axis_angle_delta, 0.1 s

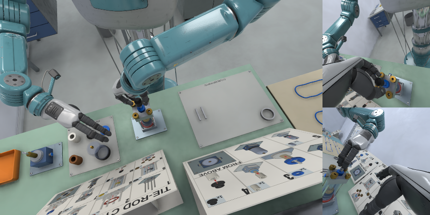R 524 -1 203, 4 47 -88, 44 78 44, 96, tips 15 -12 123, 21 106 124, 4 106 125. L 428 103 204, 2 18 -98, 16 97 18, 31, tips 15 -23 124, 24 -70 125, 7 -70 125. Base. Camera 658 256 669, -42 -15 -90, -14 99 -10

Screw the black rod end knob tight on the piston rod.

right position: 0.0 0.0 0.0; thumb: 0.0 0.0 0.0; index: 0.0 0.0 0.0; middle: 0.0 0.0 0.0
left position: 0.0 -0.1 0.0; rotation: 0.13 0.01 0.99 29.7; gripper: 3.2; thumb: 0.0 0.0 0.0; index: 0.0 -0.1 0.0; middle: 0.0 -0.1 0.0
base: 0.0 0.0 0.0
